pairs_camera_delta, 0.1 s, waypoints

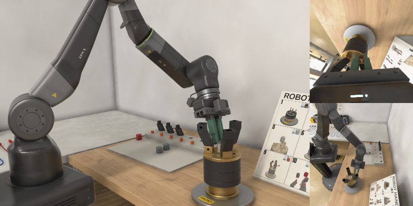R 188 109 1023, 17 95 -25, 79 2 61, 13. Base. Camera 466, -4 -98 -19

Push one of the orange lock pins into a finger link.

position x=+10 y=+2 z=-13 rotation rx=-0.1 ry=-0.5 rz=+0.2 grip=-12 | base forward=+0 left=+0 turn_left=+0.0
